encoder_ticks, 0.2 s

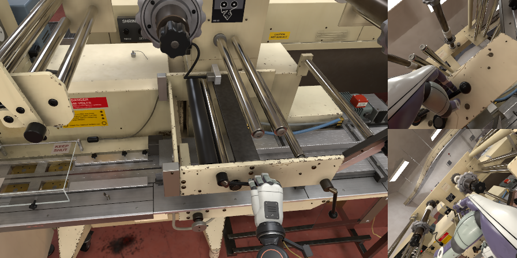R joints 109 45 -38 124 -110 90 -37, 387 -79 1654, 47 87 -10, 87 -48 -10, 93, tips 15 -10 122, 21 103 119, 4 105 123, -13 105 119, -28 101 98. L joints 34 21 -53 114 -37 -57 62, 585 -7 1182, 84 -9 -54, -52 11 -84, 14, tips 15 -33 122, 21 -64 123, 4 -60 123, -12 -60 120, -28 -62 108. Torso joints 554. Camera 166 251 1805, 73 -10 -68, -11 -99 2
3285,2559,1621,3461,791,3070,1631,93,15,-10,122,21,103,119,4,105,123,-13,105,119,-28,101,98,2440,2287,1449,3342,1632,1397,2749,14,15,-33,122,21,-64,123,4,-60,123,-12,-60,120,-28,-62,108,554

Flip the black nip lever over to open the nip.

3285,2559,1621,3461,791,3070,1631,93,15,-10,122,21,103,119,4,105,123,-13,105,119,-28,101,98,2440,2287,1449,3341,1631,1398,2750,7,15,-37,122,21,-60,122,4,-55,123,-12,-56,119,-28,-58,108,554
